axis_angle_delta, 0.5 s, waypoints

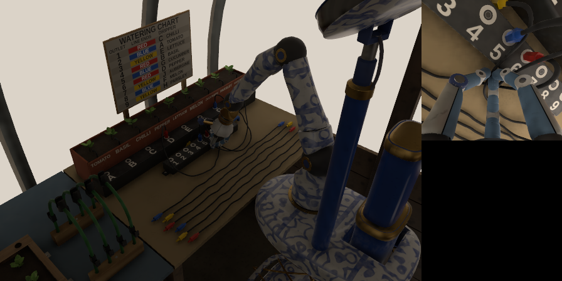R 534 -25 37, 33 7 -94, 22 -97 1, 2, tips 0 -11 148, 7 6 147, -5 6 147. Base. Camera -322 887 1037, 55 -57 -62, -73 -68 -1

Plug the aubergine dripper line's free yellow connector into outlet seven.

position: -2.0 -0.2 1.8; gripper: 0.0; thumb: 0.0 1.0 -0.4; index: -0.7 -0.6 -0.4; middle: 0.6 -0.7 -0.5
base: 0.0 0.0 0.0
